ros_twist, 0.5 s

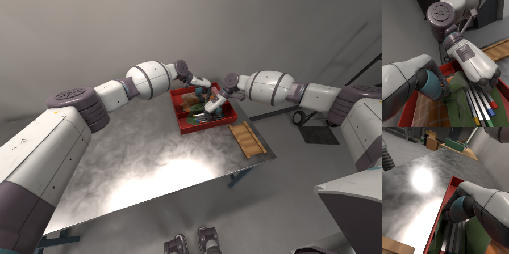R 615 -261 27, -22 3 -98, -1 100 3, 0, tips 18 53 153, 25 65 155, 9 56 77. L 749 -257 90, -13 -15 -98, -14 98 -14, 0, tips 20 -48 151, 25 -66 153, 8 -56 79. Base. Head -14 54. Camera 163 -18 673, 56 -14 -81, -25 -97 0

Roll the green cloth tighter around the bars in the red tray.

right_twist: {linear: {x: 0.000, y: 0.000, z: 0.000}, angular: {x: 0.00, y: 0.00, z: 0.00}}
right_gripper: {position: 0.000}
right_thumb: {thumb_x: 0.004, thumb_y: 0.031, thumb_z: -0.017}
right_index: {index_x: 0.008, index_y: -0.029, index_z: -0.020}
right_middle: {middle_x: 0.000, middle_y: 0.000, middle_z: 0.002}
left_twist: {linear: {x: 0.000, y: 0.000, z: 0.000}, angular: {x: 0.00, y: 0.00, z: 0.00}}
left_gripper: {position: 0.000}
left_thumb: {thumb_x: 0.000, thumb_y: 0.000, thumb_z: 0.000}
left_index: {index_x: 0.000, index_y: 0.000, index_z: 0.000}
left_middle: {middle_x: 0.000, middle_y: 0.000, middle_z: 0.000}
cmd_vel: {linear: {x: 0.000, y: 0.000}, angular: {z: 0.000}}
head: {pan: 0.00, tilt: 0.00}
